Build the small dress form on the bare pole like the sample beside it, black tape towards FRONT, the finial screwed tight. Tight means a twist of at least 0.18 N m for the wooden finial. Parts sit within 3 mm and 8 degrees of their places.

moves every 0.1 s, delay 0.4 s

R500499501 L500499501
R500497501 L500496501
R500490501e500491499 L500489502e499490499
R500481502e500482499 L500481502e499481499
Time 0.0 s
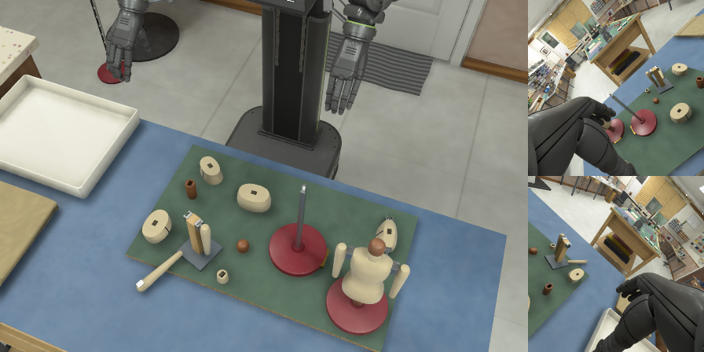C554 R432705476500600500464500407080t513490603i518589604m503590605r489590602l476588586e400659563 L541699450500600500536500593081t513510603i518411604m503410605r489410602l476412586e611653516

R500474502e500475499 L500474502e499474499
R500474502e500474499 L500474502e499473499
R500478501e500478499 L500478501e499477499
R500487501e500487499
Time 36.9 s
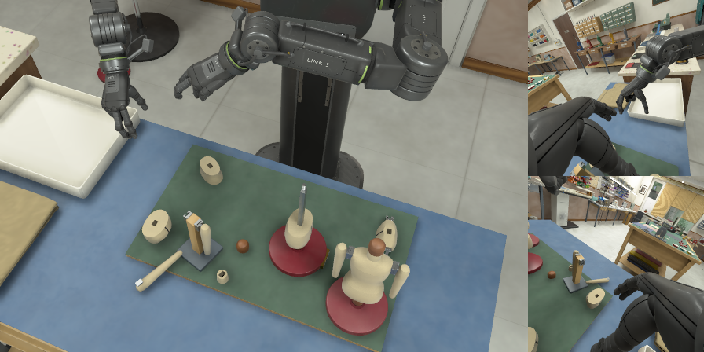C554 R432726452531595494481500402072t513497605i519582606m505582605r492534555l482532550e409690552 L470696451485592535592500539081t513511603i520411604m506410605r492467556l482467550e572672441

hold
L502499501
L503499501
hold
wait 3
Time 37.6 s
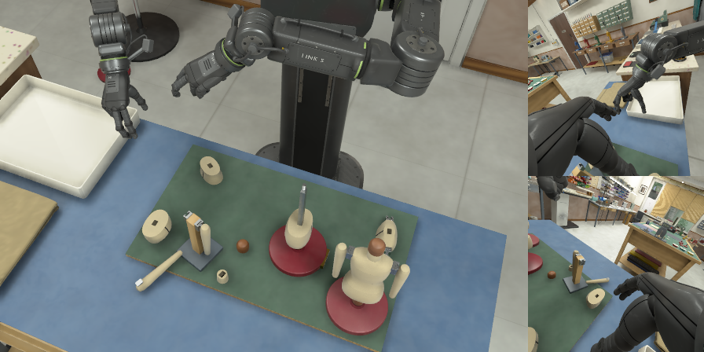C554 R432726452531595494481500402072t513497605i519582606m505582605r492534555l482532550e409690552 L470696451486593535592500539081t513511603i520411604m506410605r492467556l482467550e572672441

L502510502t500495501i500508501m500505500
L502523502
L501541502t500496501m500505500
L501555501t500498500i501500500m500501500
L501565501t500490502i500503501m500504501r500499499l500500499
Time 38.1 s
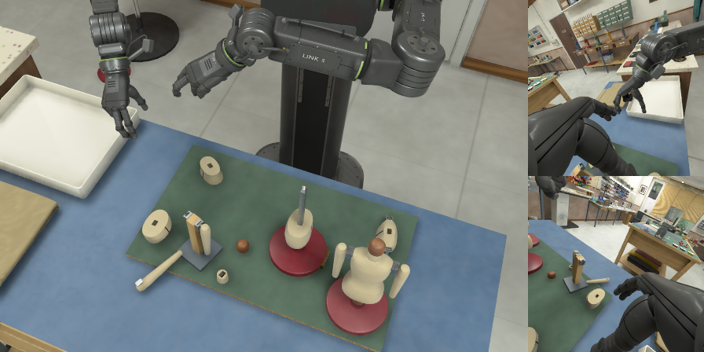C554 R432726452531595494481500402072t513497605i519582606m505582605r492534555l482532550e409690552 L470696451486593535592500539081t513511603i520411604m506410605r492467556l482467550e572672441

L501568501t500498500i500501500m500502500l501500500e501533499
L501570502t500494501i500503500m500503500
L502570502t500488501i500507501m500506500r500500498l500499498
L502571502t500502499i500498500m500501500r500500501l500499500
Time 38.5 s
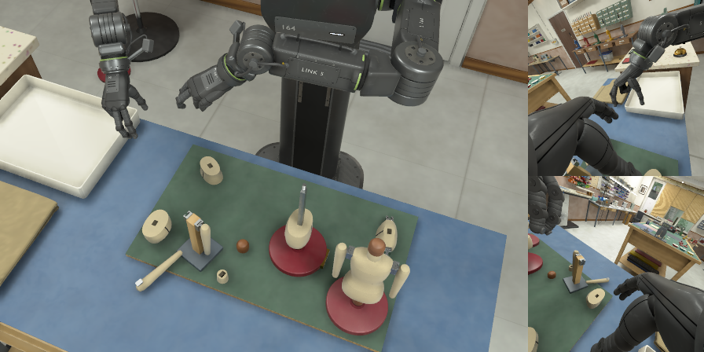C554 R432726452531595494481500402072t513497605i519582606m505582605r492534555l482532550e409690552 L470709452486593535592500539075t513505604i520419605m505416605r492467556l482467550e573678440

L501570502m500499500l500500501
L501568503l500500501e495536508
L500563504e493532509
L500551506
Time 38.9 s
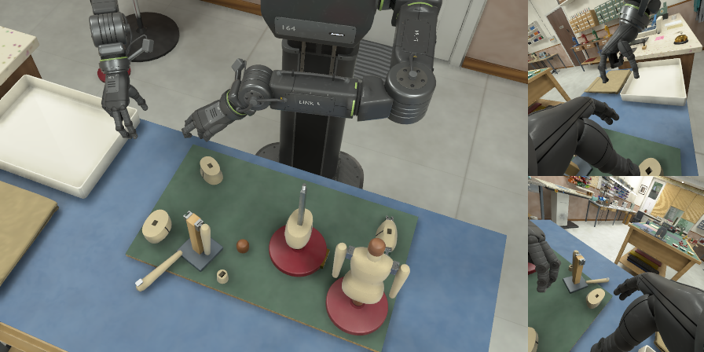C554 R432726452531595494481500402072t513497605i519582606m505582605r492534555l482532550e409690552 L470733452486593535592499539063t513497606i520423606m505420606r492466555l482467549e573691440

L500537506
L500520505
L500508503
hold
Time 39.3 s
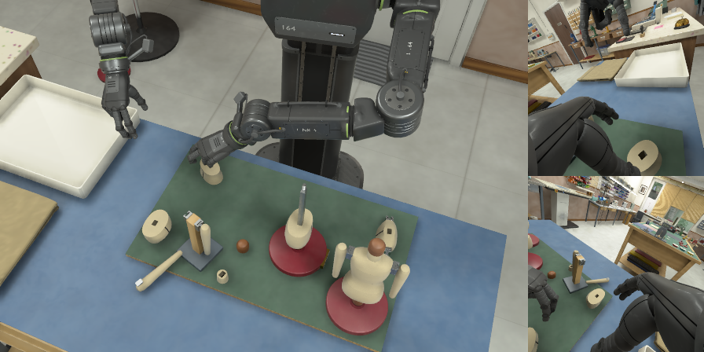C554 R432726452530595494481500402072t513497605i519582606m505582605r492534555l482532550e409690552 L470757452486592535592499538070t513502604i520419606m505419606r492466556l482467550e572704442

hold
hold
L500509504t500496501i500502500m500502500
L498519508t500494501i500504500m500505500
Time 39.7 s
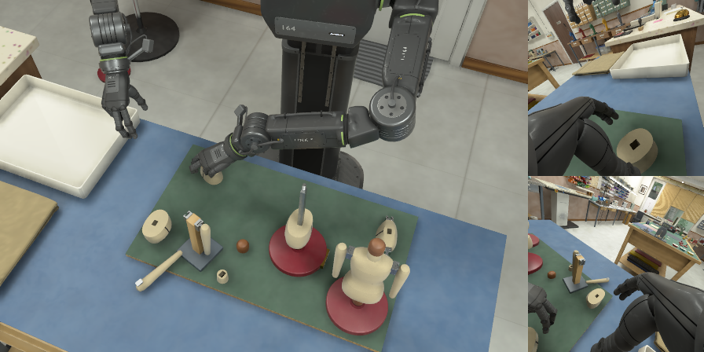C554 R432726452530595494481500402072t513497605i519582606m505582605r492534555l482532550e409691552 L469767454486593535592500538071t513502604i520419606m505419606r492466556l482467550e571709444

L497525511t500495500
L497524511i500503500m500505500
L498516507t500498500i500504500m500505500
L500508504t500496500m500505500
Li500504500m500505500
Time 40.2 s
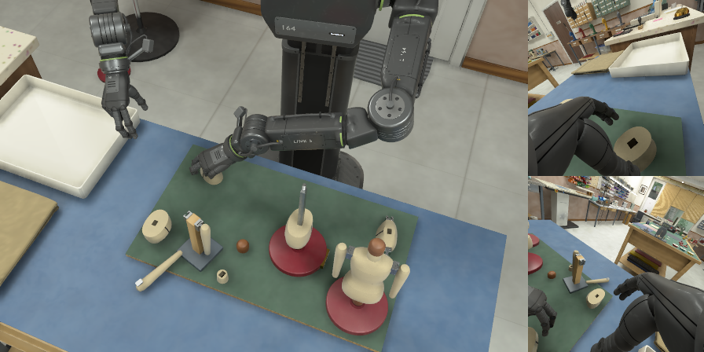C554 R432726452530595494481500402072t513497605i519582606m505582605r492534555l482532550e409691552 L469770455486593535592500539066t513499605i520421606m505421606r492466556l482467550e570711445

Lt500497500i500504500m500505500
Lt500497500i500504500m500505500
Lt500496500i500504500m500505500
L501499501i500504500m500506500
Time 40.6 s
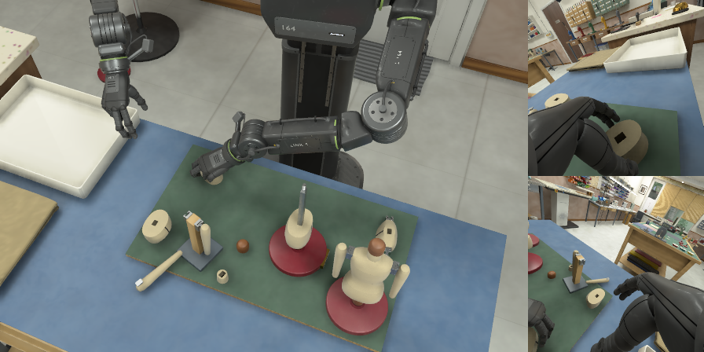C554 R432726452531595494481500402072t513497605i519582606m505582605r492534555l482532550e409691552 L468777457486593535592500539055t513494605i520426606m505429606r492466556l482467550e568716447

Lt500496500i500504500m500506500
Lt500496500i500505500m500506500
Lt500496500i500505500m500506500
Lt500501500i500506500m500500499
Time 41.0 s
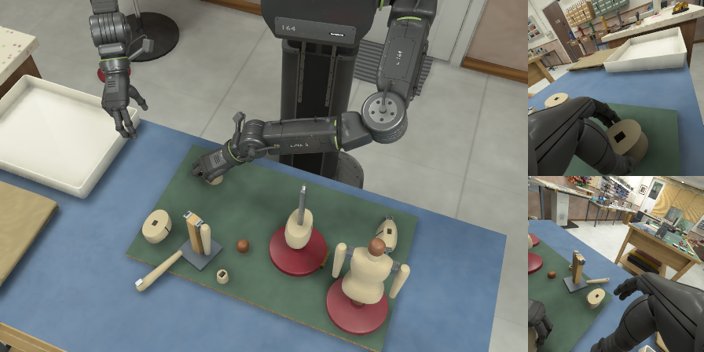C554 R432726452531595494481500402072t513497605i519582606m505582605r492534555l482532550e409691552 L468777457486593535592500539046t513491605i520430606m505434606r492466556l482467550e568716447

Li500506500
Lt500495500i500502500m500504499
L501497501499499500500t501487499i500504499m500507499r500500498l500500499
L502487500499496500500t501480497i499507498m500510498l500500498
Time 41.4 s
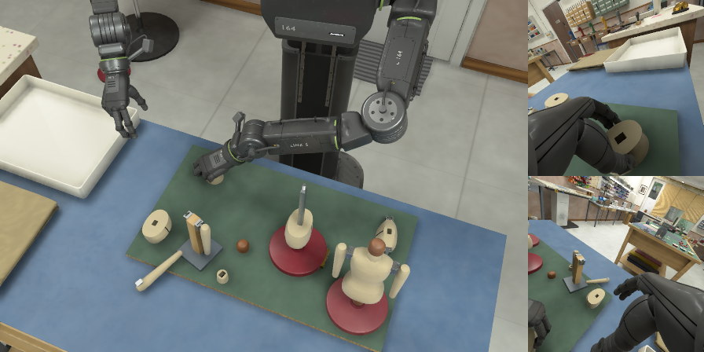C554 R432726452531595494481500402072t513497605i519582606m505582605r492534555l482532550e409691552 L468777457486593535592500539039t513489605i520436606m505439606r492466556l482467550e568716447

L504475499500491500500t501479496i499508498m500510497r500500497l501500498
L509462495500483500500t501479496i499510498m499511497l501500498e514490493
L514453490500475500500m499512496r500500498l501500498e519490492
L521445483500469501500r500500498l500500498e523488491
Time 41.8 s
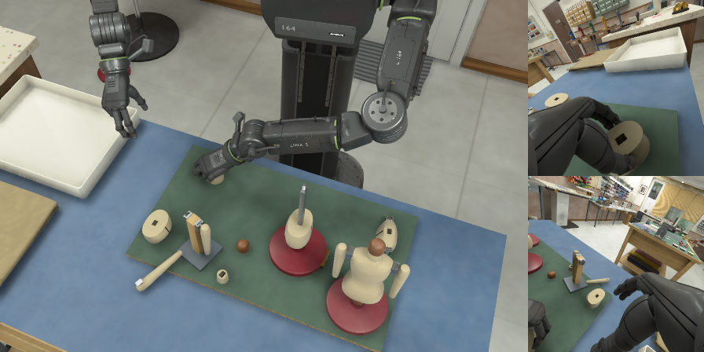C554 R432726452531595494481500402072t513497605i519582606m505582605r492534555l482532550e409691552 L468777457486593535592500539037t513489605i520438606m505441605r492466555l482467550e568716447

L527442477500466501500r500500498l500500498e524486491
L531440473500466500500e523481490
L534441470500467500500r500500498l500500498e520474490
L536442469500468500500e519455487
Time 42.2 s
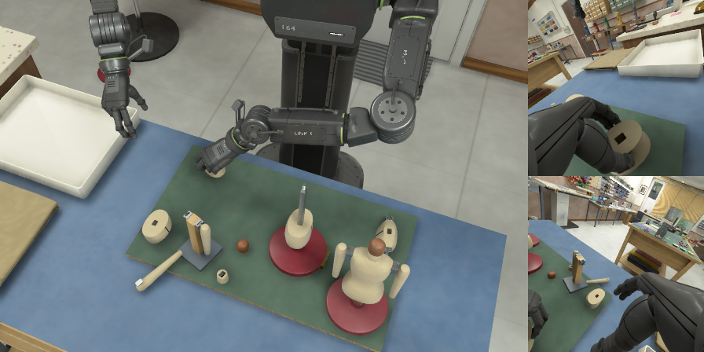C554 R432726452531595494481500402072t513497605i519582606m505582605r492534555l482532550e409690552 L470766456480593531584499554035t513488605i520439605m505441606r492466552l483467547e573713445

L537443468500468500500e517436487
Re500500499 L538446467500467499500r500499498l500499499e516422490
L539448466501466499500e515417497
L541451464501465499500e513418505
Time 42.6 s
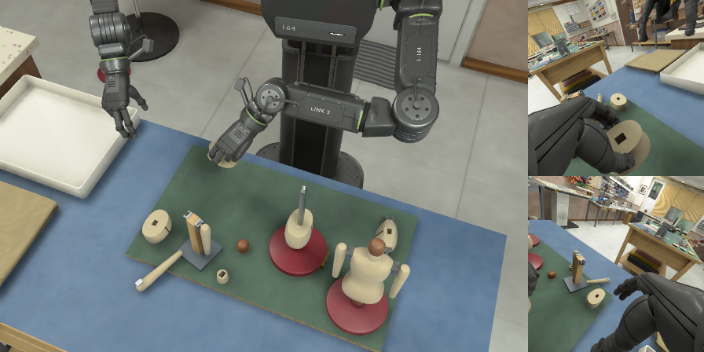C554 R432726452531595494481500402072t513497605i519582606m505582605r492534555l482532550e409690552 L481743445468593520552500586035t513488605i520439605m505441606r492466550l482467545e583703441

L542454464501465499500e512424511
L542458463500465500500t502480496r499499499l500499499e510431516
L541463463500464500500e506438519
L540468464500464499500e500443522
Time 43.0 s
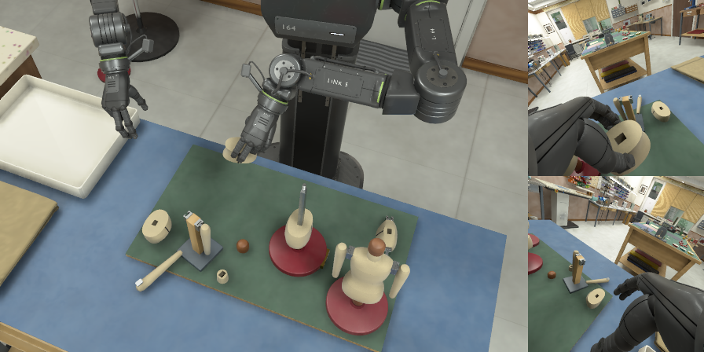C554 R432726452531595494481500402072t513497605i519582606m505582605r492534555l482532550e409691552 L492727434463592508520500598035t513488605i520439605m505441606r492465548l482466543e587683438

L539473465501464499500e494449523
L537478467501464499500e487454524
L533483470500464500500e480461523
L527490475500465500500e472469521
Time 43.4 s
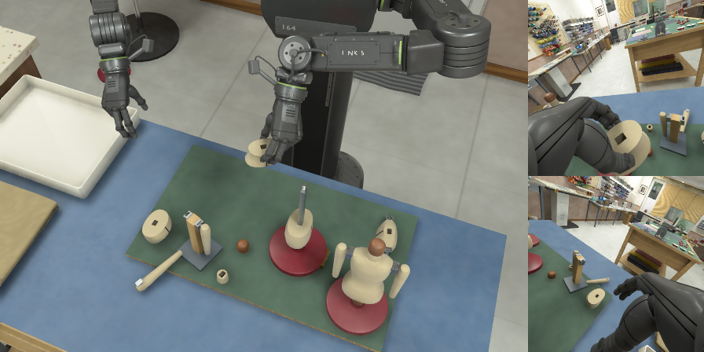C554 R432726452531595494481500402072t513497605i519582606m505582605r492534555l482532550e409691552 L507711419463592490473499596035t513488605i520439605m505441606r491464547l482465542e592654445

L521496482500467500500e467477517
L514504489500473499500e467486513
L508508494499480499500e471492509
L504507498e480497506
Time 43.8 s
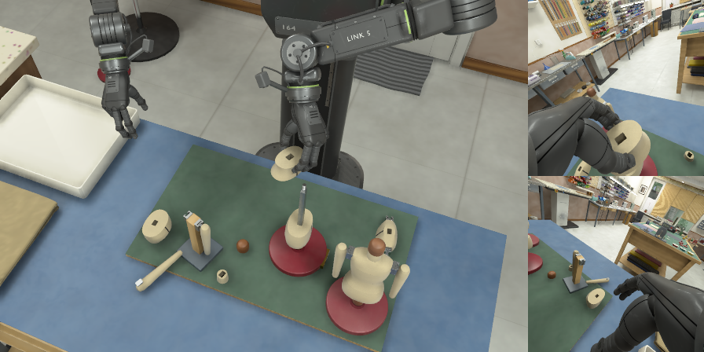C554 R432726452531595494481500402072t513497605i519582606m505582605r492534555l482532550e409691552 L518705408469593478439498579035t513488605i520439605m505441606r491464547l482465542e589643451

L503504500500495500500e490499503
hold
hold
hold
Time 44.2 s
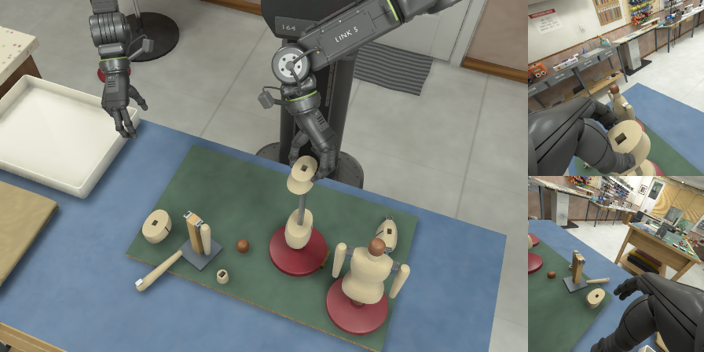C554 R432726452531595494481500402072t513497605i519582606m505582605r492534555l482532550e409691552 L524705403478593469416498555035t513488605i520439605m505441606r491464547l482465542e579636456

hold
L501501500501500498500
L501503500503500496500e489501501
L501505500
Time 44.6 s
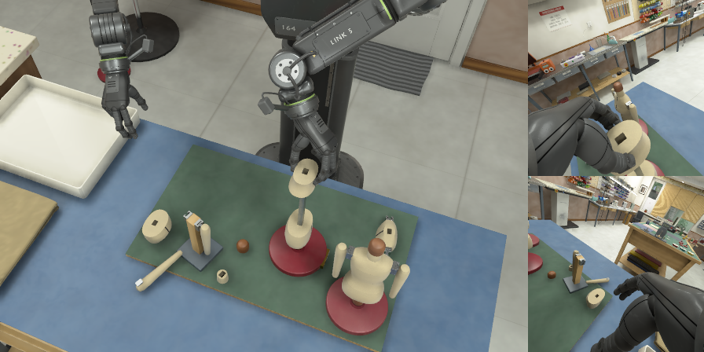C554 R432726452530595494481500402072t513497605i519582606m505582605r492534555l482532550e409691552 L524706403479593468414498551035t513488605i520439605m505441606r491464547l482465542e576636456

L501506500502500497500e489500502
L501506500e491500502
L502506500
L501506501
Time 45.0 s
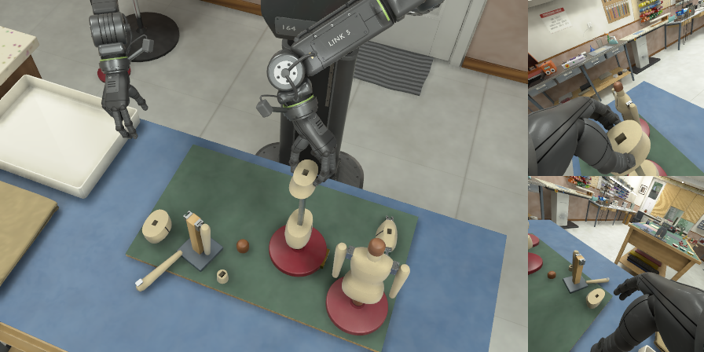C554 R432726452531595494481500402072t513497605i519582606m505582605r492534555l482532550e409691552 L524708402483594471414500551035t513488605i520439605m505441606r491464547l482465542e574636457

L502506501
L501506501
L501506501
L501506501
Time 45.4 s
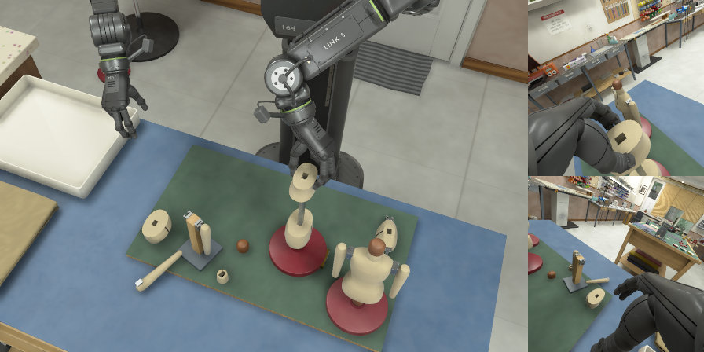C554 R432726452531595494481500402072t513497605i519582606m505582605r492534555l482532550e409691552 L524710402484594471414501551035t513488605i520439605m505441606r491464547l482465542e572636457

L502506501
hold
hold
Lt500479496m500512495r500499500
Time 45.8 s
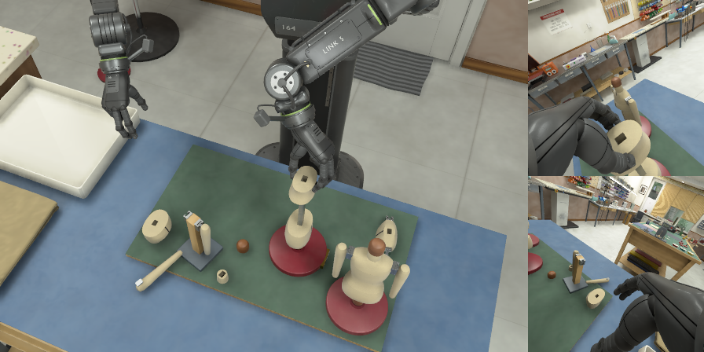C554 R432726452531595494481500402072t513497605i519582606m505582605r492534555l482532550e409691552 L524712402484594471414501551035t513488605i520439605m505441606r491464547l482465542e571637457

hold
hold
L501512501
L501525501
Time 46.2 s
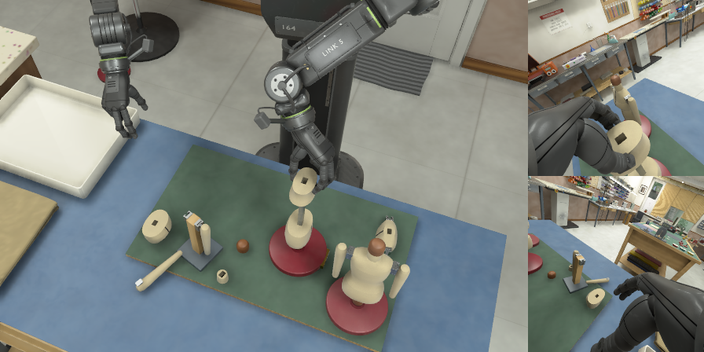C554 R432726452531595494481500402072t513497605i519582606m505582605r492534555l482532550e409691552 L524713402484594471414501551035t513488605i520439605m505442605r491464547l482465542e571638456

L501542501
L501553501e491533481
L501558501e491539479
L501556501e496544478
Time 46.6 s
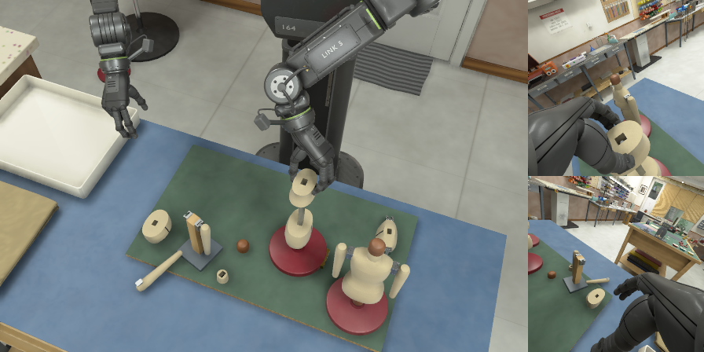C554 R432726453531595494481500402072t513497605i519582606m505582605r492534555l482532550e409691552 L524717402484594471414501551035t512488605i520439605m506442605r491464547l482465542e571639455

L501544501t503479496i498508498e497537483
L501531501
L501517501
hold
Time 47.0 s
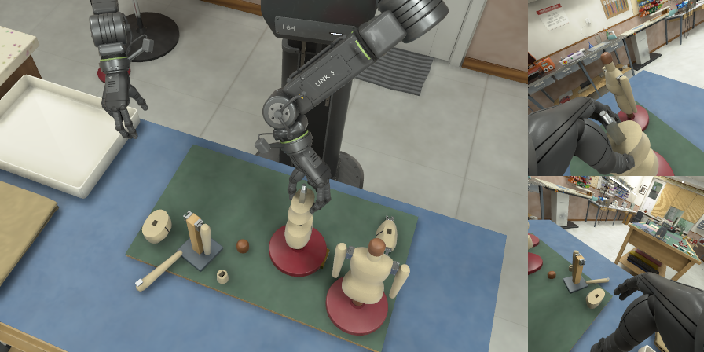C554 R432726452530595494481500402072t513497605i519582606m505582605r492534555l482532550e409691552 L524736402484595471414501551035t512488605i520440605m506441605r491464547l482465542e568651448

hold
hold
R501501499501505500500t500499500i500501500m500502500 L501500500500499500500t501484498i500506499m500509497
R501503497502511499500 Lt500495500i500502500m500503499
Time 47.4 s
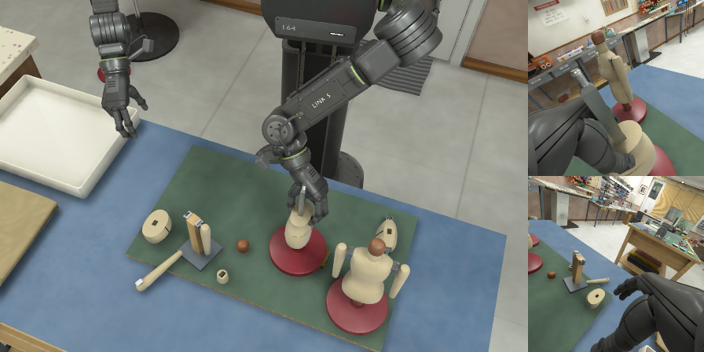C554 R432726452530595494481500402072t513497605i519582606m505582605r492534555l482532550e409691552 L524744402484594471414501551035t513488605i519439605m505442605r491464547l482465542e568658446

R502510491503518498500t500499500m500501500 Lt500501500i500499500m500499500
R503517484503524497500 Lt500501500i500499500m500499500
R503524477503529497500 Lt500501500i500498500m500498500
R504530472504531496500 L501498501t500502500i500498500m500498500
R504534468503532496500 L503490503500502500500t501505500i500494500m500493500r500501501l500501501
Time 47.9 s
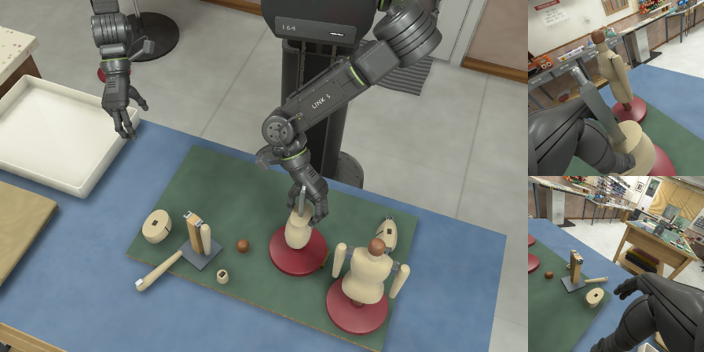C554 R432727452531595493474502404074t513496605i519583606m505583605r492534555l482532550e408690550 L524744402484594471413501550037t513489605i520439606m506441605r491464547l482465542e567658445

R505536466503532496500 L507481506500506500500t500508500i500489500m500487500r500500503l501502502
R505536466502533495500e505490437 L518470510500514500500t500505500r500501504l500501503
R505536466502533495500e510496436 L531463514500522500500t500501500l501502504e555469506
R506536467501533495500e514502437 L545459517500527500500r500502504l500501505e576468511
